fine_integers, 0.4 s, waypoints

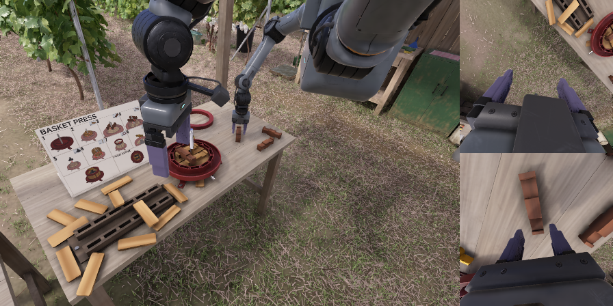R 303 -368 849, 0 0 -100, -98 -18 0, 52. L 324 425 1305, 0 0 -100, 0 -100 0, 94. Base. Camera 156 756 1610, 13 -76 -63, -97 -23 8
30270,-36849,84857,24129,-20082,-28,5225,32375,42486,130463,31409,0,-4,9400,0,0,0

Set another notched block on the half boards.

30107,-36593,80895,24100,-20140,-21,5225,32356,42527,130484,31412,0,-7,9400,-10,-8,-1
